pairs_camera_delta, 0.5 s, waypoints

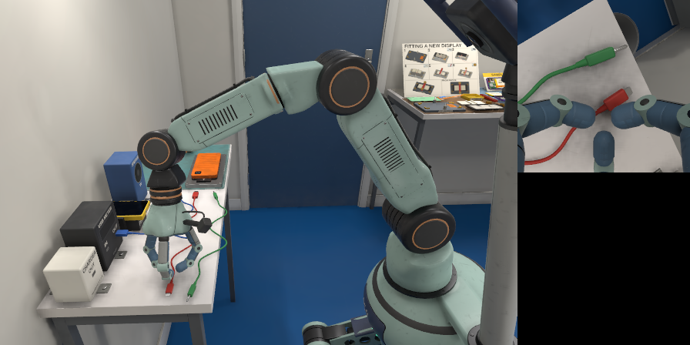R -175 203 672, 2 98 18, -85 11 -52, 17, tips 0 -17 133, 14 8 132, -15 9 133. Base. Camera 516, -2 -88 -47

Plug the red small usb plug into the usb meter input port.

position x=+0 y=+8 z=+4 rotation rx=+0.0 ry=+0.4 rz=+0.1 grip=+1 thumb thumb_x=+0 thumb_y=+0 thumb_z=+0 index index_x=+0 index_y=+0 index_z=+0 middle middle_x=-1 middle_y=+0 middle_z=-1 | base forward=+0 left=+0 turn_left=+0.0
